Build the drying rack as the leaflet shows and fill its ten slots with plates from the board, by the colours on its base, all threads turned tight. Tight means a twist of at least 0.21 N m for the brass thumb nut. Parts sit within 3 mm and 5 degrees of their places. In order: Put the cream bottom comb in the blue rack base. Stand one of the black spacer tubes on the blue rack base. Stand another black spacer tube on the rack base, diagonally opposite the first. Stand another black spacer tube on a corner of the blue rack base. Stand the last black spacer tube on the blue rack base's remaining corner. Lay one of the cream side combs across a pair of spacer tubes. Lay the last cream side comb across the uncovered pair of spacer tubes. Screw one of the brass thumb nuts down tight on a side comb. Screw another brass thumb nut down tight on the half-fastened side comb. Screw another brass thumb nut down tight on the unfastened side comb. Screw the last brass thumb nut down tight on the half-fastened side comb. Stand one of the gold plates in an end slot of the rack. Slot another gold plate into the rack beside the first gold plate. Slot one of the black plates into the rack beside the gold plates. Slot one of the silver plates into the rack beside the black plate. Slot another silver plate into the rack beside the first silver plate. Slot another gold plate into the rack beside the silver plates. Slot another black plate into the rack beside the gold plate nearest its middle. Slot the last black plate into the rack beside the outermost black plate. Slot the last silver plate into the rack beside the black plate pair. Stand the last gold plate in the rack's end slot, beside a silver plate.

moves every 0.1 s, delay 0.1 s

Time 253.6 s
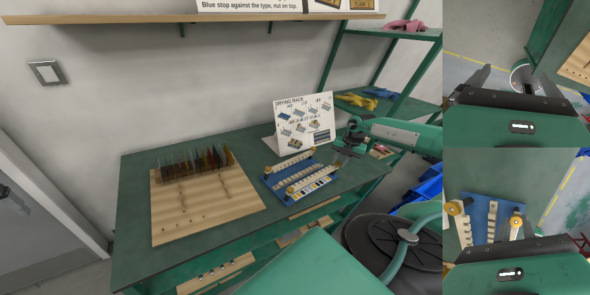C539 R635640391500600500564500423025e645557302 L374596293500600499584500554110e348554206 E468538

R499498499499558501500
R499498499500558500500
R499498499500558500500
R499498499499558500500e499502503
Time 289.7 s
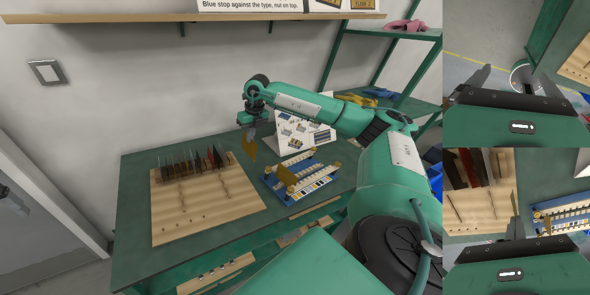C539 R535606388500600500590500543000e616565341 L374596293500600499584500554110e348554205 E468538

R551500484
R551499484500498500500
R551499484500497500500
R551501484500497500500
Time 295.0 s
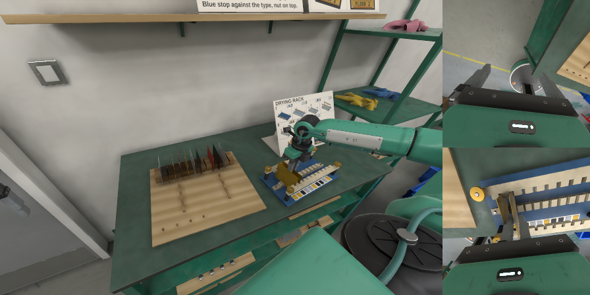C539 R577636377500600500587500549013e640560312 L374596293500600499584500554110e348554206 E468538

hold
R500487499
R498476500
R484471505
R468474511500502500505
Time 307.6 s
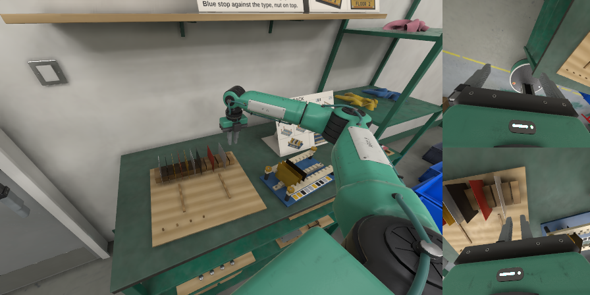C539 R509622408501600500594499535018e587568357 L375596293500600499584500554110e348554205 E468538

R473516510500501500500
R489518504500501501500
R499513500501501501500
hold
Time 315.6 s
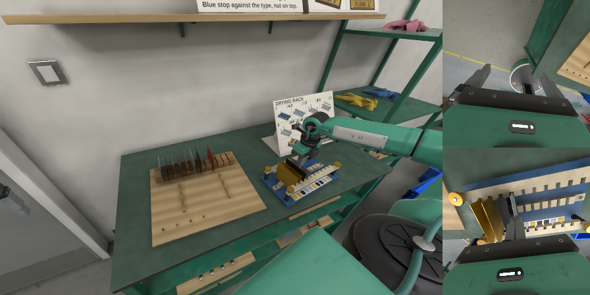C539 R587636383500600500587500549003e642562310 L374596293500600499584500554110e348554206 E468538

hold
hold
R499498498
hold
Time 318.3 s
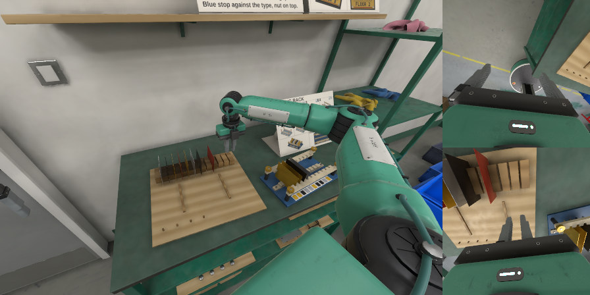C539 R505621393501600500592500539018e588566357 L375596293500600499584500554110e348554205 E468538

R447498507
R447500506500502500500
R447501506500502501500
R449506506500502501500
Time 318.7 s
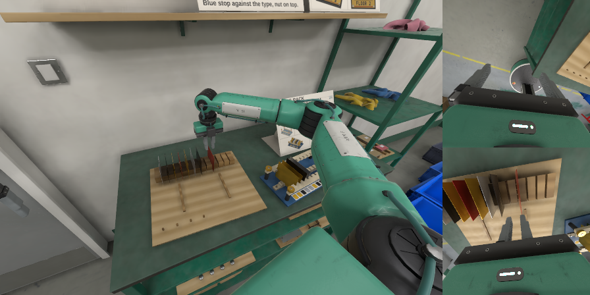C539 R486620396501600500593499536018e572565361 L375595293500600499584500554110e348554205 E468538

R455511506501502500500
R470517503
R487519501
R499514500
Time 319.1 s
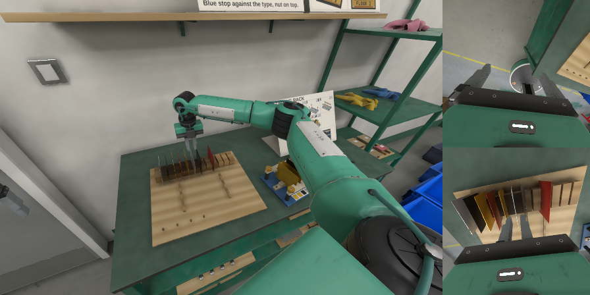C539 R467626398501600500594499534018e553568363 L375595293500600499584500554110e349554205 E468538

hold
R502500499500500501500
hold
R501499500
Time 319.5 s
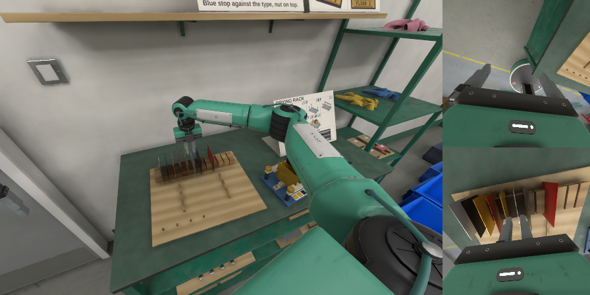C539 R466629398501600500594499534018e553569363 L375595293500600499584500554110e348554205 E468538

hold
hold
hold
R501509499
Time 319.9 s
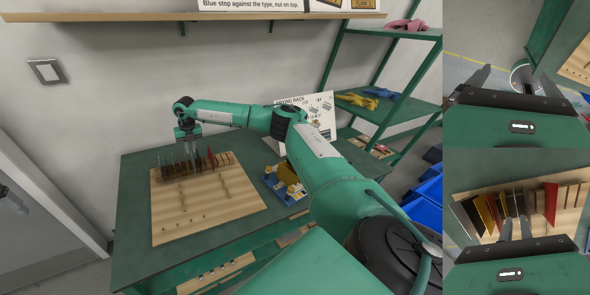C539 R467629398501600500594499534018e553569363 L375595293500600499584500554110e348554205 E468538

R501520500
R501523500
R501518500
R501509500
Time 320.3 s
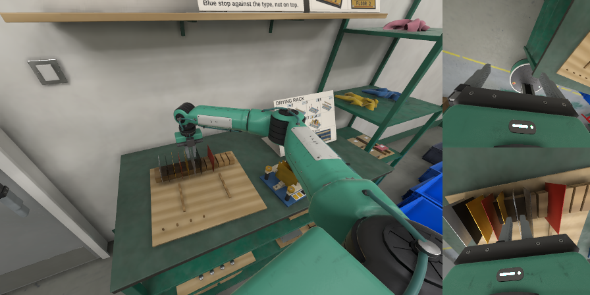C539 R467637399501600500594499534018e553573363 L375595293500600499584500554110e348554205 E468538

R501503499
hold
R501499499500500500482
hold
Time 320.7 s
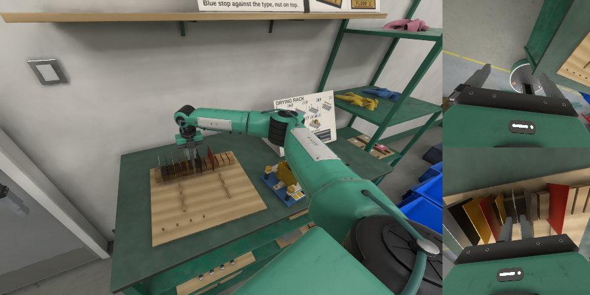C539 R467638399501600500594499534018e553573363 L375595293500600499584500554110e348554205 E468538

hold
hold
hold
hold
R501487499
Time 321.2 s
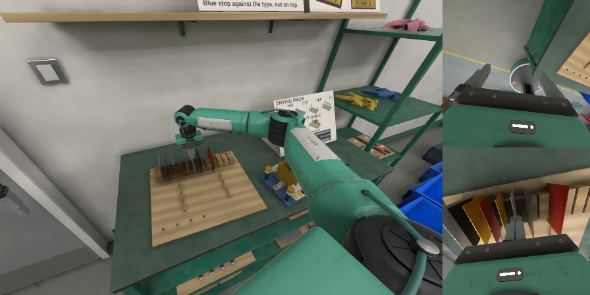C539 R467638399501600500594499534000e553573363 L375595293500600499584500554110e348554205 E468538

R501474499
R502461499
R505456498
R514452497500499500500
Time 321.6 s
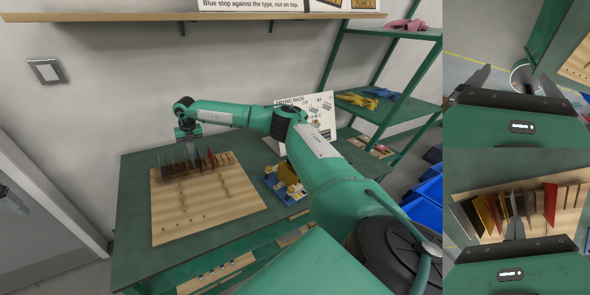C539 R467624398501600500594499534000e554567363 L375595293500600499584500554110e348554205 E468538

R525454497
R537461496500499500500
R545471494500498500500
R551481493e544490493
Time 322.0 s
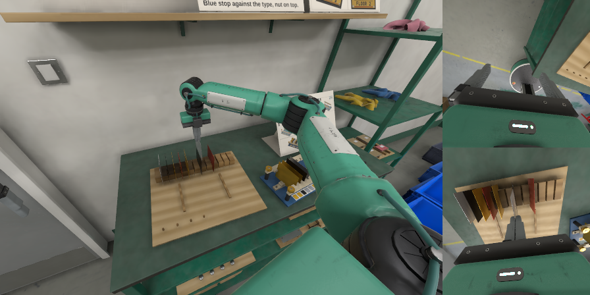C539 R481608397500600501593499536000e568561362 L375595293500600499584500554110e348554205 E468538

R554489493500498500500
R555494493499498500500
R556498493499498500500
R556499493500498499500
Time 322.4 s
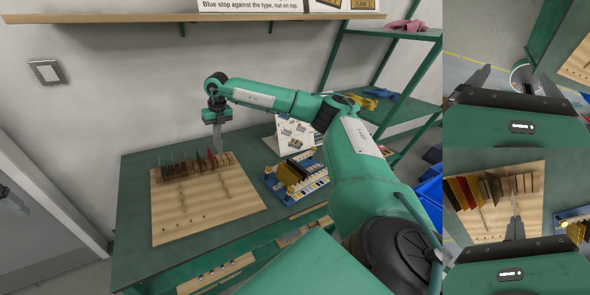C539 R500606395500600500592500538000e583560359 L375596293500600499584500554110e348554205 E468538

R555500493500498499500
R554500493499498500500
R554499493499498500500
R555499493500498500500
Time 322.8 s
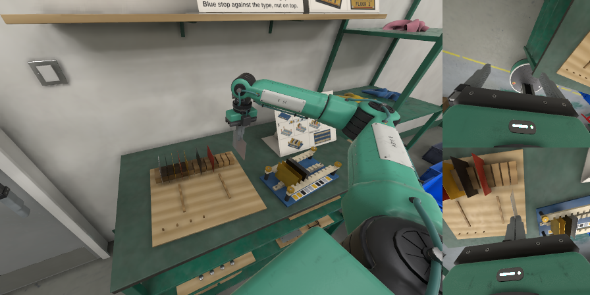C539 R523606393500600500591500541000e603561350 L375596293500600499584500554110e348554205 E468538

R555499493500498500500
R555499493500498499500
R554499493500498499500
R553499493500498500500
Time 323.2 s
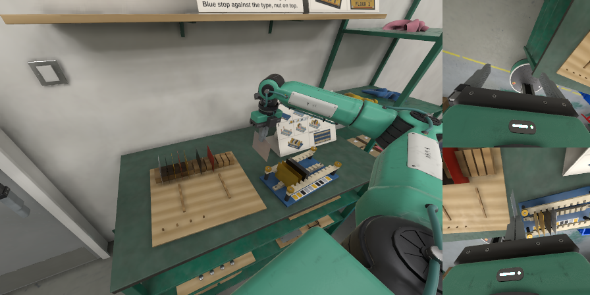C539 R548606390501600500590499544000e623562335 L374596293500600499584500554110e348554205 E468538

R554499493500498500500
R555499492500498500500
R554499492500498500500
R554500493
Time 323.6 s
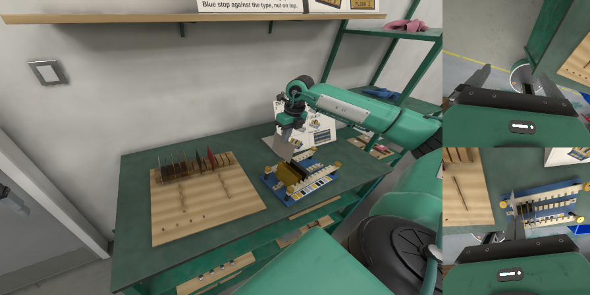C539 R571606388500600500589500547000e635562320 L374596293500600499584500554110e348554205 E468538

R552504494500498499500
R546516494
R535527495500499500500e511503479 Le500500502
R521530496
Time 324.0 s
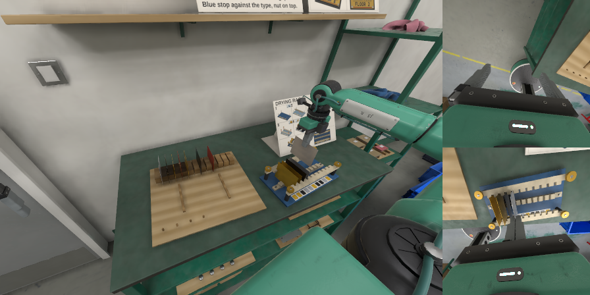C539 R590613386500600500588500548000e642562308 L374596293500600499584500554110e348554206 E468538

R508525498
R501517499
R499509499
hold
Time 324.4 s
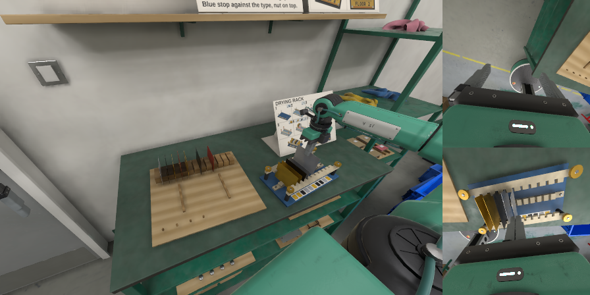C539 R592621386500600500588500548000e643562307 L374596293500600499584500554110e348554206 E468538

R500499498
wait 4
R499498499
hold
hold
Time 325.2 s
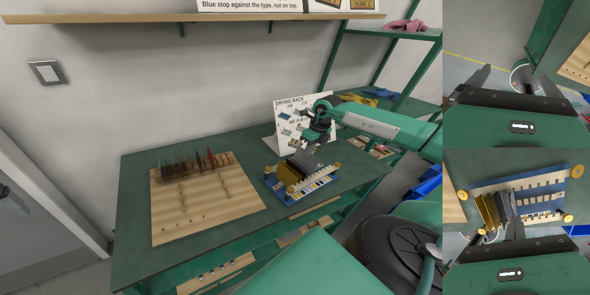C539 R592621386500600500588500548000e643562307 L374596293500600499584500554110e348554206 E468538

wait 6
R499501499
R499504499
R500504499
R500502499
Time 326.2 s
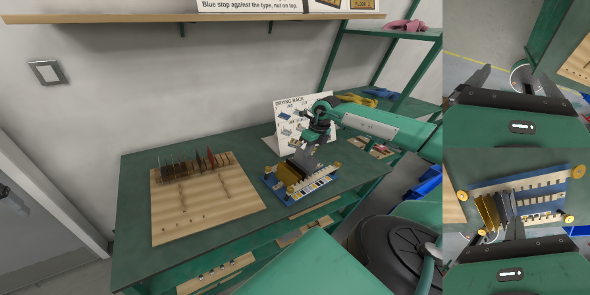C539 R592622386500600500588500548000e643562307 L374596293500600499584500554110e348554206 E468538

R500502499
R500503498
R500503498
hold
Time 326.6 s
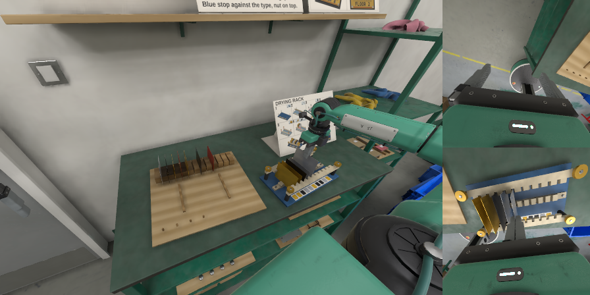C539 R592624386500600500587500548000e643562307 L374596293500600499584500554110e348554206 E468538

R500500499
hold
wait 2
R499506499
R499514499
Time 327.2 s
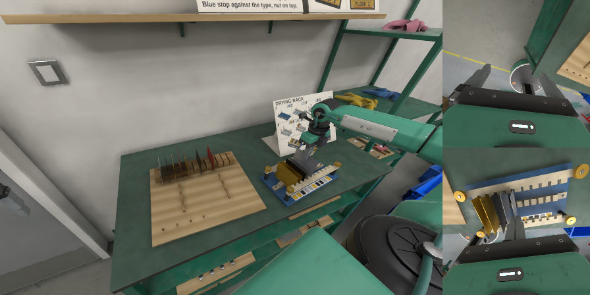C539 R592624386500600500588500548000e643562307 L374596293500600499584500554110e348554206 E468538

R500518499
R500517499
R500514498
R500511498
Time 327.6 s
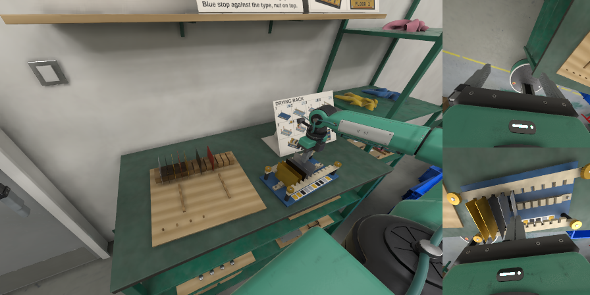C539 R592632386500600500587500548000e642562308 L374596293500600499584500554110e348554206 E468538

R500507499
R500505499
R500503499
hold
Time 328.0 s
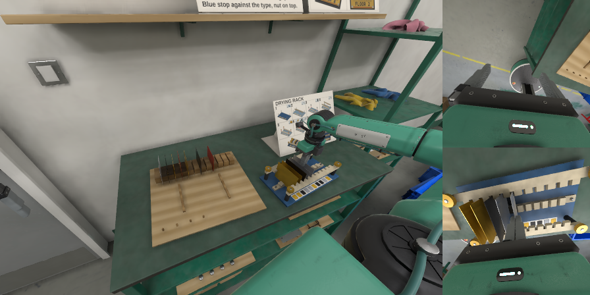C539 R592635386500600500587500548000e642562309 L374596293500600499584500554110e348554206 E468538

hold
hold
R500500499500500500513
hold
hold
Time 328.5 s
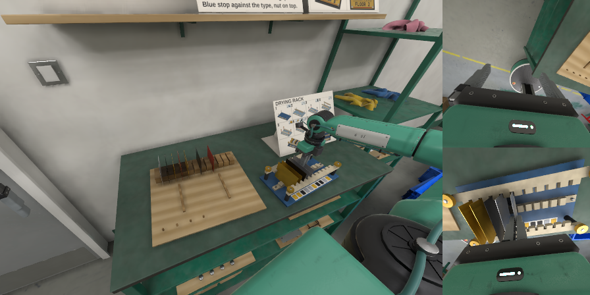C539 R592636386500600500587500549013e642562309 L374596293500600499584500554110e348554206 E468538

hold
hold
hold
R500487499
